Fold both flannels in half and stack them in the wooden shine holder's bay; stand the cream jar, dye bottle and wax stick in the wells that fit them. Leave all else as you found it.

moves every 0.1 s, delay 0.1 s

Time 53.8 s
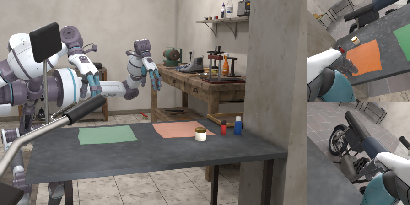C511 R437561572500600500555500416119t521486652i530630654m506630655e320557577 L494575729500600499445500584119t521514652i530370654m506370654e457597831

hold
Li499500500m500502500
Li497500500m500524498
Li494500500m500554482
Li493500499m502567454
Lm503550448
Lm502522462
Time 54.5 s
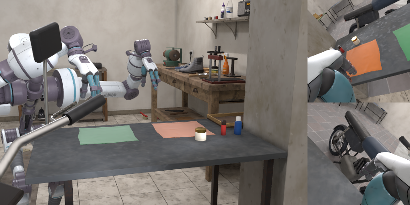C511 R437561572500600500555500416119t521486652i530630654m506630655e320557577 L494575729500600499445500584090t521514652i523373654m507434624e457597831

hold
Lm500502492
Lm500500494
Ri499500500m500498500
Ri497500500m500476498
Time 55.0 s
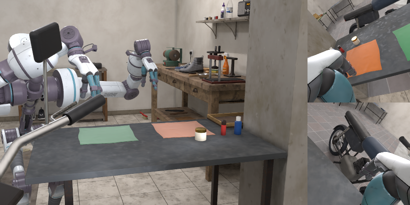C511 R437561572500600500555500416119t521486652i530630654m506630655e320557577 L494575729500600499445500584083t521514652i522374654m508446594e457597831

Ri494500500m501446482
Ri493500499m502433454
Rm502450448
Rm502478462
hold
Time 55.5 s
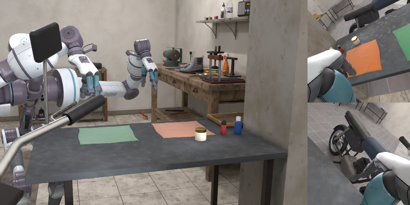C511 R437561572500600500555500416085t521486652i522626654m508557607e320557577 L494575729500600499445500584084t521514652i522374654m508445593e457597831

Rm501498492
Ri499499500m500499494 Li499501500
R489505502500503500500t500503501i499496500 L500493500t500497501i499504500
R471513504500507500500t500507501i500493500e471494493 L500482500t500493501i500507500
R459518504500510500500t500510501i500493499e458492491 L499474500t500490501i500507499
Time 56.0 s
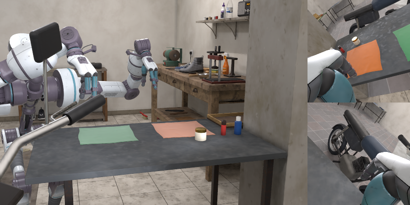C511 R434563573500600500552500415079t522488652i521619656m508554593e319558576 L495573730499600499445500584079t522512652i521381656m508445593e457597830

R454518505500512500500t500511501i500493499e457486494 L499471500t500489501i500507499
R456519506501512501500t500510500i500493499e459490495 L500472500t500490500i500507499
R457518506501512501500t500511500i500492500e459486497 L501473500t500489500i500508500
R457522505501511501500t500511500i500490496e462495497 L500481500t500489500i500510496
R456517506501511500500t500510499i501489491e462496499 Lt500490499i501511491
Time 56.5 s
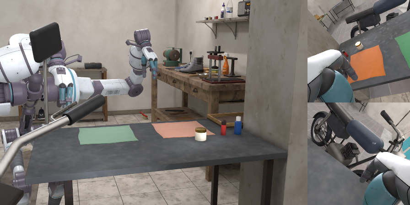C511 R411573575501600499533499406056t522505653i522608655m508554593e296553573 L494558729499600499445500584056t522495653i522392655m508445593e464590824

R455521506501512501500t500510493i500495494e464493501 L499499500t500490493i500505494
R456519506501512501500t501510488i501496492e464493502 Lt501490488i501504492
R468513504500509501500t501506498i500497499m500500499 Lt501494498i500504499m500501499
R485507502t500509505i502486494m500500497 Lt500491505i502514494m501501496
Rt500498501i500500498m500501500 Lt500502501i500500498m501500500
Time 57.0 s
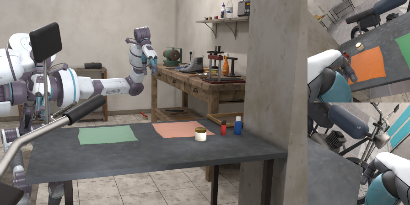C511 R391582578501600499515499401036t522519647i523596645m508554593e278550573 L494557729500600499445500584036t523481647i523404645m508446592e465588823

Rt500501493i499502500m500500501 Lt500499493i499498500m500500501
Rt500506494i500499501m500500499 Lt500494494i500501501m500500499
Rt501515495i502487497m500500496 Lt501485495i502513497m500500496
Rt500497498i500502498m500500501 Lt500503498i500497498m500500501
Rt500495499i499504500m500500502 Lt500505499i499495500m500500502
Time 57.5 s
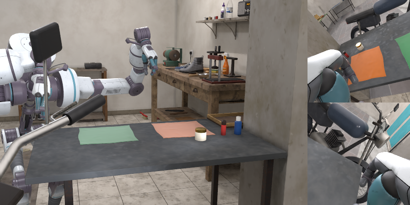C511 R391582578500600500515499401021t523529644i524586642m508554590e278550573 L494557729500600499445500584020t523471644i524414642m509446589e465588823

R500500500t500498499i500502500m500500499 Lt500502499i500498500m500500499
Rt500496498i499504500m500500501 Lt500504498i499496500m500500501
hold
Rt499495499i499506500
Rt500497499 Li500498500
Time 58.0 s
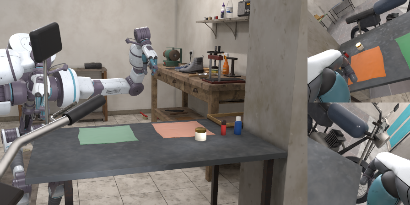C511 R391582578500600500515500401034t523521641i523595642m508554592e278550573 L494557729500600499445500584034t523479641i523404642m509446592e465588823

Rt500499500i500501500 Lt500501500
hold
L501499499
L501498499499500500500
L501498498
L502498498499499500500
L502498497498499500500
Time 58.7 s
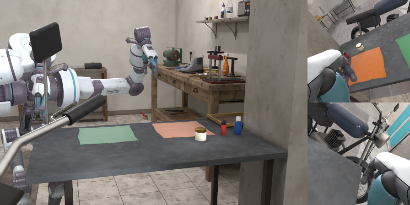C511 R391582578500600500515499401036t523519641i523597642m508554593e278550573 L495557729500600499445501584036t523480641i523403642m509446592e465588823

L502497496e503502496
L502497496498499499500e504502494
L503496495498499499500e503503497
L503496495497499500500e502500497
L503495495497499500500e503501496
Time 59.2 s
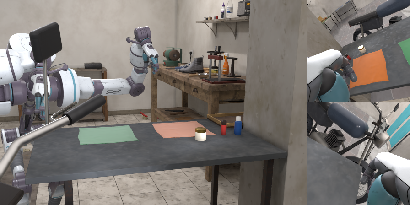C511 R391582578500600500515499401036t523519641i523597642m508554593e278550573 L496555727500600495444504583036t523480641i523403642m509446592e467589821

R500499500 L504494495497499499500
L504494494497499499500
L504494494497499500500
L504493494497498500500e504499494
L504493493497498499500e505501493
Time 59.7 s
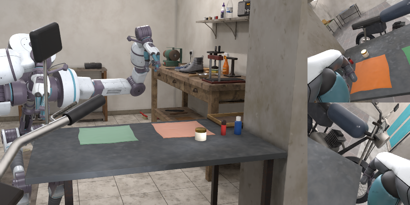C511 R391582578500600500515499401036t523519641i523597642m508554593e278551573 L498552723501599490442509581036t523480641i523403642m509446592e468588819

L504492492496499499500e504502495
L504493493496499499500e504501494
L504493494496498500500
L504493493496498500500
L504493493497498500500e503500496
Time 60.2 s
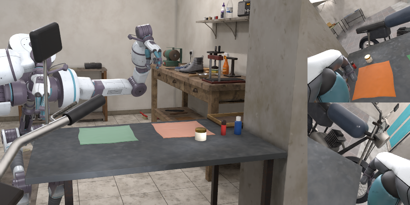C511 R391582578500600500515500401036t523519641i523597642m508554593e278551573 L500548719502599484440514579036t523480641i523403642m509446592e470588816

L504494494497498500500e504501494
L505495494497498500500e503500495
L505497494498498501500e503501496
L504498495498498501500e503500495
L504500495498498502500e503503495
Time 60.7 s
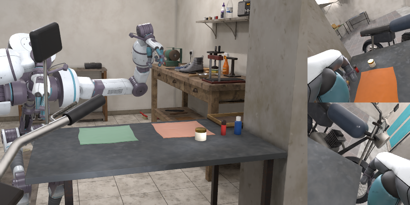C511 R391582578500600499515499401036t523519641i523597642m508554593e278550573 L503545716502598479437518576036t523480641i523403642m509446592e472588814

L504500495498498502500e503503495
L504503495498498502500e502502496
L504504495499498502500e503504495
L504504494499498503500e503504495
L503504494499499503500e503504495
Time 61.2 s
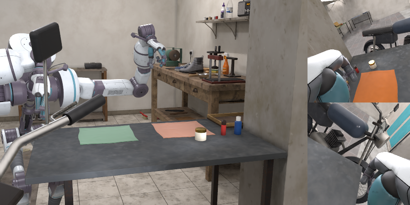C511 R391582578500600499515499401036t523519641i523597642m508554593e278551573 L504546713499597476434517573036t523480641i523403642m509446592e474589811

L503504494499499502500e503502494
L503505494500498503500e503503495
L503504493500498503500e504502493
L503505492500499503500e504503493
L503504492499499502500e503502494
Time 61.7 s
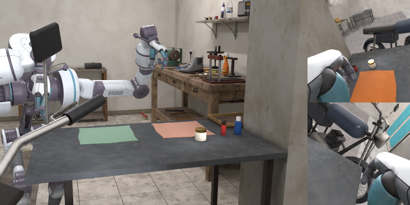C511 R391582578500600499515499401036t523519641i523597642m508554593e278550573 L506548709494597475430514571036t523480641i523403642m509446592e476591807

L503504492499498502500e503503494
L502504492500498503500e504503493
L502504492500498503500e504502493
L502504491500499503500e504502493
L502503491500499502500e504503493
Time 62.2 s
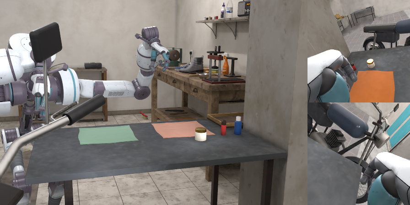C511 R391582578500600500515499401036t523519641i523597642m508554593e278551573 L507550705490596474428511568036t523480641i523403642m509446592e478592804

L502503491500498502500e504501492
L502503490500498502500e504500492
L501502490500498502500e504500492
L501502490500498502500e504500492
L501501489500499502500e504500493
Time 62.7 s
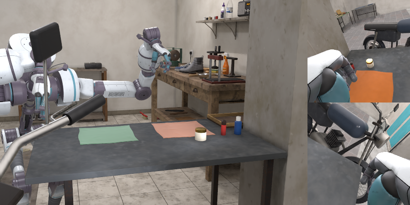C511 R391582578500600500515499401036t523519641i523597642m508554593e278550573 L508552700487596474426508566036t523480641i523403642m509446592e480592800

L501501489500499502500e505499490
L500500489e504499492
L499499488499501501500e504500491
L497499486499503500500e505501489
L495498483498506499500e505501489
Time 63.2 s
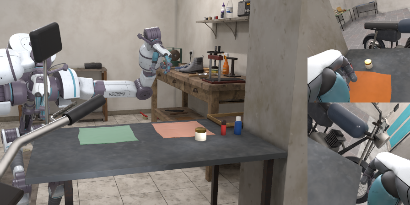C511 R391582578500600500515499401036t523519641i523597642m508554593e278550573 L508552694484595474425505566036t523480641i523403642m509446592e482590796

L492496479497510498500e506502486
L489492477495513496500e506503484
L485489473493517494500e506504484
L481487471492520492500e507504480
L478485468491522491500e508505477
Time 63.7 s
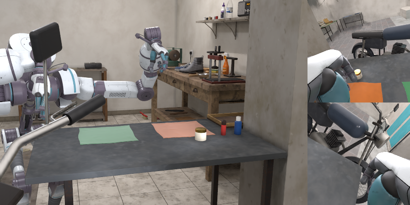C511 R391582578500600499515499401036t523519641i523597642m508554593e278550573 L503549682485595471440514579036t523480641i523403642m509446592e485590789

L476484465490522491500e507503478
L475484464489522491500e507502476
L475484464490520492500e507502474
L475488463491517494500e507502471
L477492461493514497500e506498472
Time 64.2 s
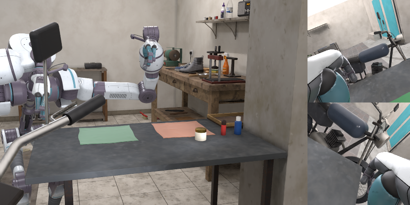C511 R391582578500600500515500401036t523519641i523597642m508554593e278551573 L490540664488592462478535591036t523481641i523403642m509446592e489591775

L478498460496511499500e506498470
L480502459500507501500e506496467
L480507458502505503500e505495467
L480509458504503503500e503492467
L480511459505501503500e502490467
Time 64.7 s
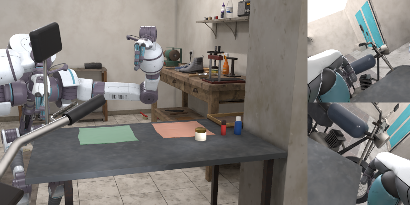C511 R391582578500600500515500401036t523519641i523597642m508554593e278551573 L479539642482590461496538592036t523481641i523403642m509446592e492589758

L478511460506500502500e501488467
L477512461507500501500e501487468
L477510463506500501500e500485471
L478510465506499500500e499486472
L478508468506499499500e498485473
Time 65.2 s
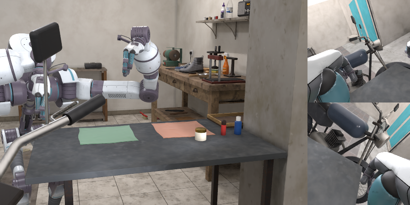C511 R391582578500600500515500401036t523519641i523597642m508554593e278551573 L467545622478594473496527596036t523481641i523403642m509446592e493582740

L477508470506499498500e497483474
L478508472505498498500e496482476
L479508474505498498500e495481477
L480508476505498497500e495482479
L482507478505498497500e495483481
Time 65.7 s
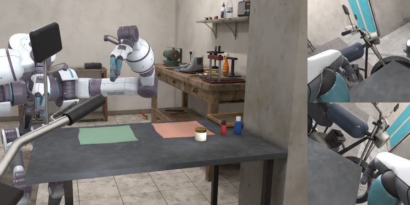C511 R391582578500600500515500401036t523519641i523597642m508554593e278550573 L455550606481597484494515599036t523481641i523403642m509446592e491573726

L483507480504498497500e494482481
L484505482504498496500e494483483
L485505484503498496500e494483485
L487505485503498496500e494485486
L489505486503498496500e494484488
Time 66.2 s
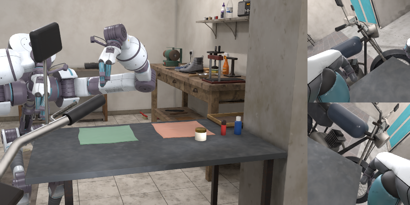C511 R391582578500600500515500401036t523519641i523597642m508554593e278551573 L446553596488599492491507599036t523481641i523403642m509446592e488564716

L489504488503498496500e494485489
L491504489503497497500e494487489
L492503490502498497500e494486490
L493504492502498497500e496490493
L494503493501498497500e495491492
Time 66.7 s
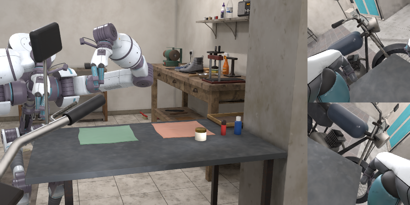C511 R391582578500600500515499401036t523519641i523597642m508554593e278550573 L441556590494600497488502599036t523481641i523403642m509446592e485556710

L495502493501499497500e496491495
L496501495501499498500e496491495
L496501496501499498500e497493497
L497501497
L498502497500499499500
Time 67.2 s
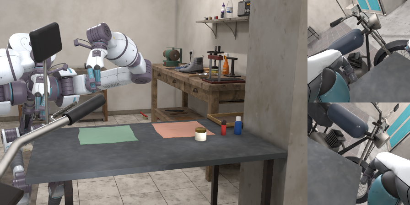C511 R391582578500600499515499401036t523519641i523597642m508554593e278550573 L439557587499600500485500599036t523481641i523403642m509446592e482551706

hold
hold
R500501500 L500502501
R500505500 L500517500
R500509500 L500534500e507514506
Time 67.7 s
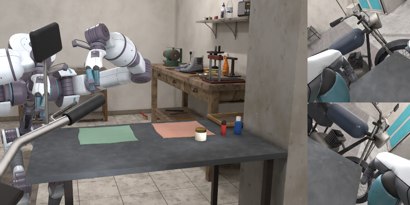C511 R391582578500600500515499401036t523519641i523597642m508554593e278551573 L439557586500600500484500599036t523481641i523403642m509446592e482551706

L500544500e507518508
R500503500 L501544500e507521507
L500542501e506520506
L499539501
L500525500
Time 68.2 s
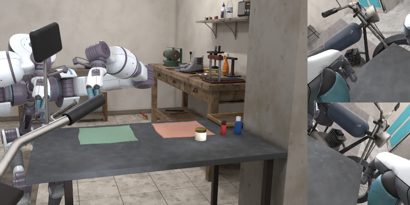C511 R391585578500600500515499401036t523519641i523597642m508554593e277552572 L438580586500600500484500599036t523481641i523403642m509446592e486562710

L501510500501500500500
hold
L499499500
hold
hold
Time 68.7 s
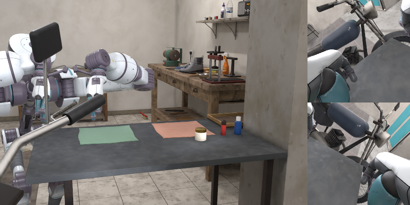C511 R390584578500600500515499401036t523519641i523597642m508554593e277552572 L439584586500600501484499599036t523481641i523403642m509446592e486563710

hold
R501501500
hold
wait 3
B500502500
B500505500
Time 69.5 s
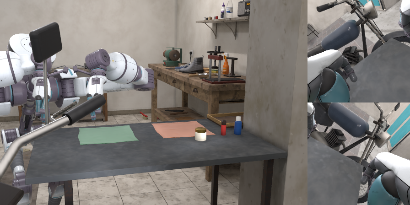C511 R391585578500600500515500401036t523519641i523597642m508554593e278552572 L439584586500600501484499599036t523481641i523403642m509446592e486563710

B500508501
L501500501 B500511501
B500513501
B499515501
B499518502
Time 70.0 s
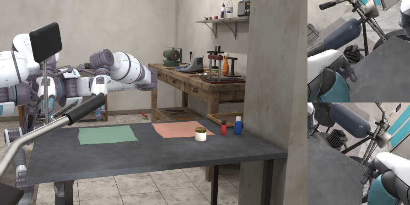C511 R396585581500600500516500401036t523519641i523597642m508554593e282552575 L443584590500600501484499599036t523481641i523403642m509446592e490563713

B500520502
B500523502
B499525503
B499527503
B500528503
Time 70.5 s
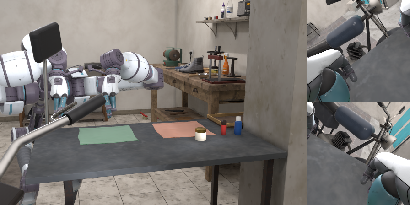C511 R407585588500600500516500401036t523519641i523597642m508554593e292552581 L454585597500600501483499599036t523481641i523403642m509446592e499563721

B500530502
B499532503
B499534503
B499536503
B499537503
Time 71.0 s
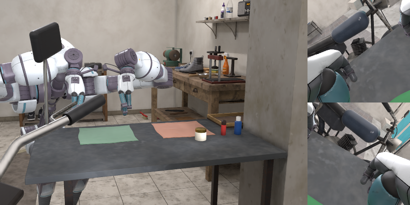C511 R422585599500600500517500402036t523519641i523597642m508554593e308552590 L470584608500600501482499598036t523481641i523403642m509446592e513563732

B499538504
B499539504
B499539504
B499540504
B499541504
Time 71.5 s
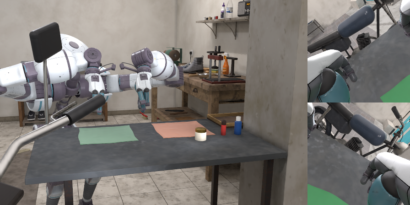C511 R443585614500600500519499402036t523519641i523597642m508554593e330552604 L491584624500600501481499598036t523481641i523403642m509446592e534563749

B499541503
B499541504
B500541504
B500541504
B499540503
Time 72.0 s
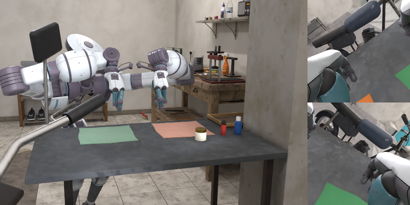C511 R461585626500600500520499402036t523519641i523597642m508554593e347552614 L508584637500600501480500598036t523481641i523403642m509446592e548563761

B499539504
B499539504
B499538504
B499537503
B499536503
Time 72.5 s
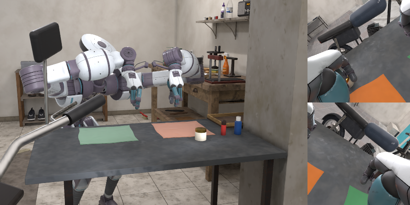C511 R480585640500600500522499402036t523519641i523597642m508554593e366552626 L527584652500600501478499598036t523481641i523403642m509446592e565563777

B499535503
B499533503
B500531503
R500500499 B500529503
B499527503
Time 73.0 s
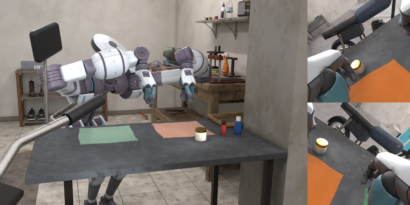C511 R497585653500600499523499403036t523519641i523597642m508554593e385552639 L544584665500600500477500597036t523481641i523403642m509446592e582563792

B499526502
B500524502
B500521502
B499518502
B499516501
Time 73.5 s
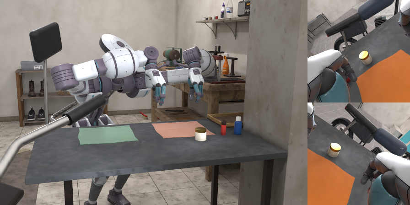C511 R507585661500600499523499403036t523519641i523597642m508554593e394552645 L554584673500600500476500597036t523481641i523403642m509446592e590563799

B500514501
B500511501
B500509501
B500506501
hold
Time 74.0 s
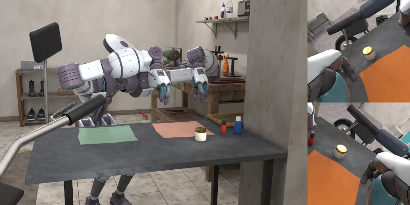C511 R513585665500600500524499403036t523519641i523597642m508554593e400552650 L559585678500600501476499597036t523481641i523403642m509446592e596563805

hold
hold
hold
hold
hold
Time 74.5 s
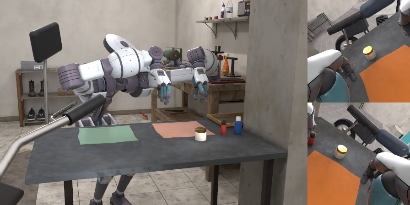C511 R513585665500600500524500403036t523519641i523597642m508554593e400552650 L559584678500600501476499597036t523481641i523403642m509446592e596563805

R499518493496500499500 L500518491496500499500
R498537486493501498500 L500537482492501498500
R498547483492501498500 L500548478492501498500e503528500
R499545484493500499500 L501546479492501499500e502525500
R499540491495500499500 L499542487494501499500e502523502
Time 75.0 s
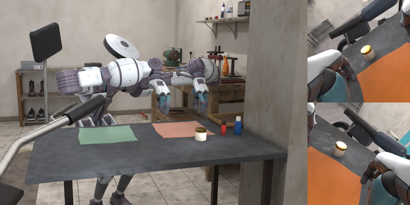C511 R512599659502600490523490403036t523519641i523597642m508554593e398558649 L560599670502600492477509597036t523481641i523403642m509446593e597571805

R499537496497500499500 L499538494496500499500e502522504
R500530499 L500531498e501517503
R500525499 L500525499e501513503
R500517500 L500517500e501508503
R499510500 L500510500
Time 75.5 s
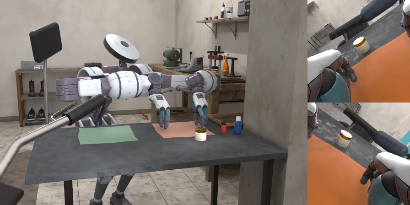C511 R512616657503599487523486404036t523519641i523597642m508554593e397567647 L560616667503599487477513596036t523481641i523403642m509446593e598581806

R499508500 L500507500
R500510499 L500509500
Rt500498501
Rt500497502 Lt501502501
Rt500496502 Lt501503502
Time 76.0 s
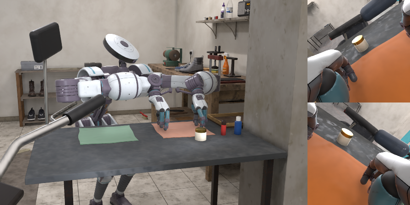C511 R512617658503599487523487404033t523522639i523597642m508554593e397568647 L559617668503599487477514596034t522479640i523403642m509446593e598582806

Rt501495503 Lt501504502
L501507498
R501506495 L502506495t501504502
R501504492t500495503 L502504492t501504502
R502504490t500495503 L503504491t501503502
R502505490 L503505490
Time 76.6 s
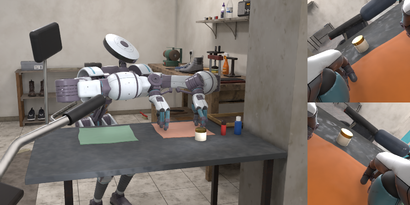C511 R512616657503599488523487404037t523518640i523597642m508554593e397568647 L560617667503599487477513596037t522482641i523403642m509446593e597582805

R502507489t500499502 L503506489
R502508488t500502501 L503506489t501498500
R503508487498501500500t500503500 L503507489
R503509487499501500500t500505499 L504507489500500500500t501497499
R502508490504500501500t500505498 L503506491505500501500t500497499
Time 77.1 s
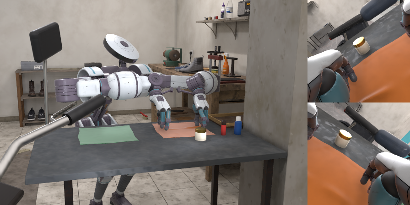C511 R513616653503599488523488403040t523515643i523597642m508554593e396568647 L560616663503599487477513596038t523483642i523403642m509446593e597582801

R501507493509500502500t500505499 L502505494510500502500
R500505499511500503500t500504499 L500504500512500503500e495488485
R498503506511500503500 L499502506512500503500e496488489
R498502507507500502500 L499501508508500502500
R498504506t500499499 L499503506
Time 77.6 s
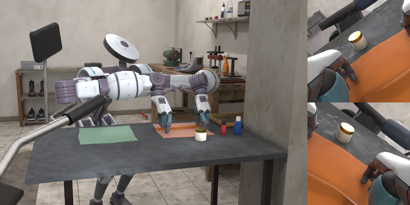C511 R513617653499600504523504403035t523521641i523598642m508554593e396569647 L561617663499600504477496597036t523480641i523402642m509446593e594578794

R499505506t500498500i500497501 L499504506
R498505508i500496501 L499504508i500503501
R498505510i500494500 L498504509i500504501
R498505511i501492500 L498504510i500505501
R498505511i501492500 L498504510
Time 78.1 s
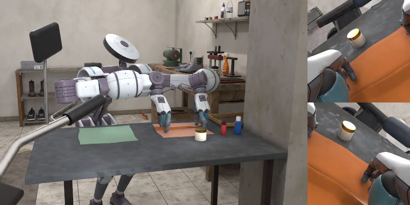C511 R512617656499600505523505403038t523519641i522601642m508554593e396569647 L560617666499600505477494597037t523480641i522400643m509446593e595578796

R498505510i501493501 L498504510i501506500
R498505510i501493500 L498505509i501506500
R498504510 L498504509
R499503507i501493500 L499502506t499501500
R500500503e500497500 L500500502
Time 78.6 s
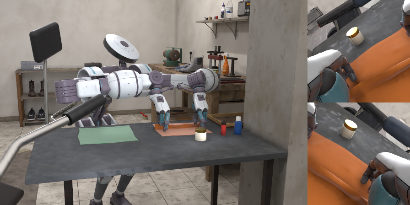C511 R511617661499600505523505403036t523519641i523597642m508554593e396569647 L559617671499600505477494597035t523480641i523403643m509446593e596578800

R501501497498500500500e499496500 L501500496498500499500
R502502493495500499500 L502502492494500499500i500502499
R501501494495500499500i500502500 L502501494495500499500i499498500
Ri499503501 L501501498i499497500
R500501499i499504500
